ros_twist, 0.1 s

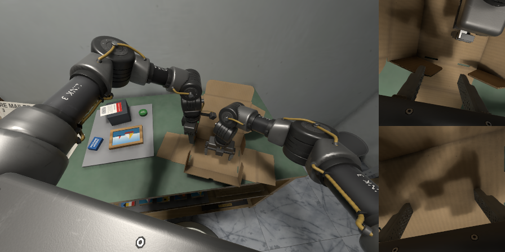R 509 -22 815, 1 0 -100, 0 -100 0, 106. L 531 109 904, -4 -7 -100, -100 0 4, 57. Base. Head 15 52. Camera 116 19 1515, 60 16 -78, 26 -97 0

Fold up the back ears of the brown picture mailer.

right_twist: {linear: {x: 0.000, y: 0.000, z: 0.000}, angular: {x: 0.00, y: 0.00, z: 0.00}}
right_gripper: {position: 0.106}
left_twist: {linear: {x: 0.000, y: 0.000, z: 0.000}, angular: {x: 0.00, y: 0.00, z: 0.00}}
left_gripper: {position: 0.058}
cmd_vel: {linear: {x: 0.000, y: 0.000}, angular: {z: 0.00}}
head: {pan: 0.00, tilt: 0.00}
